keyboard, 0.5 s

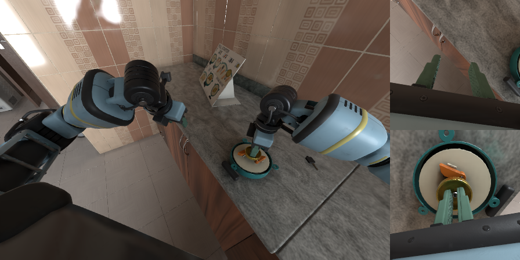R 215 384 296, 0 100 0, -43 0 -90, 9. L -62 294 360, 23 86 47, 91 -1 -42, 49. Base. Head 17 43. Camera 447, 0 68 73, 100 0 0

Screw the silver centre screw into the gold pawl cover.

R> q9 z15
